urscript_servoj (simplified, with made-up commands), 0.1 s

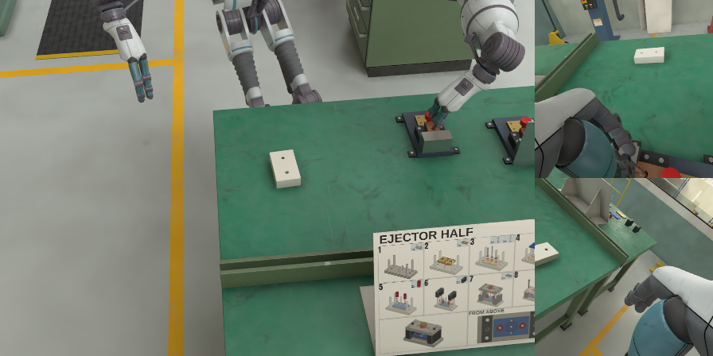R joints 55 143 -34 112 -32 34 160, 540 -605 264, 0 0 -100, 100 0 0, 119, tips 21 -14 152, 30 130 154, 6 130 155. L joints 136 31 -96 56 128 -83 -43, 888 166 131, -30 4 -95, -29 95 13, 3, tips 22 -45 153, 34 -71 155, 9 -67 154. Torso joints 271. Base. Camera 1981 -800 1326, -65 25 -72, 39 92 -2
right: servoj([0.9557, 2.4888, -0.6002, 1.9586, -0.5528, 0.5881, 2.8004])
right: rq_move(0)
right: set_thumb([0.021, -0.014, 0.152])
right: set_index([0.030, 0.130, 0.154])
right: set_middle([0.006, 0.130, 0.155])
left: servoj([2.3700, 0.5365, -1.6758, 0.9739, 2.2404, -1.4554, -0.7483])
left: rq_move(248)
left: set_thumb([0.022, -0.045, 0.153])
left: set_index([0.034, -0.071, 0.155])
left: set_middle([0.009, -0.067, 0.154])
set_torso([0.271])
set_base([0.000, 0.000, 0.0000])

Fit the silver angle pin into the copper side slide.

left: servoj([2.3614, 0.5441, -1.6737, 0.9884, 2.2353, -1.4459, -0.7464])
left: rq_move(255)
left: set_thumb([0.025, -0.052, 0.151])
left: set_index([0.033, -0.065, 0.153])
left: set_middle([0.008, -0.065, 0.154])
set_base([0.000, 0.000, 0.0001])
